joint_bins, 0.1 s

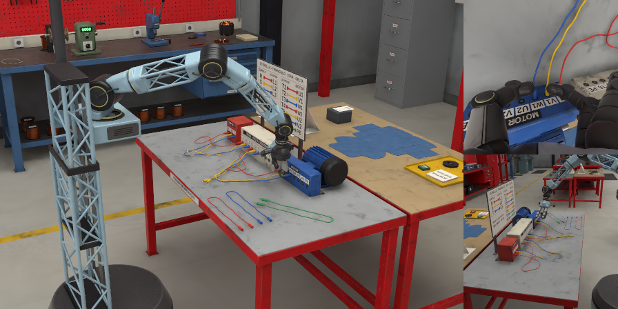R joints 40 68 26 78 -8 38 -106, 806 -246 83, 13 30 -95, 11 94 31, 20, tips 0 -23 158, 30 125 157, 0 21 160, -30 124 157. Torso joints 672. Camera -655 -2411 1222, 45 81 -38, 87 -49 0

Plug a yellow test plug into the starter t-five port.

122 118 119 147 136 108 153 33 128 128 128 128 128 128 128 128 128 128 128 128 128
